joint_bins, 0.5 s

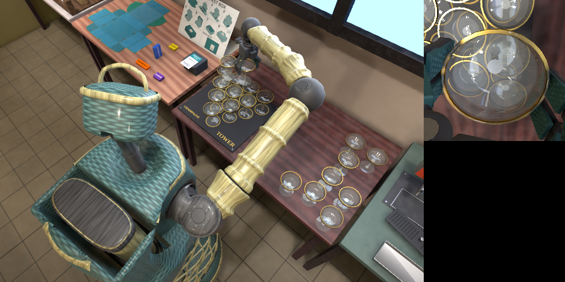R joints 111 13 69 75 115 80 -5, 842 77 270, -1 1 -100, 88 -48 -1, 90. Torso joints 569. Base. Camera -116 -419 1279, 42 33 -85, 57 -82 -3

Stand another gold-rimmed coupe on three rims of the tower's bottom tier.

125 123 127 127 126 123 134 183 128 128 128 128
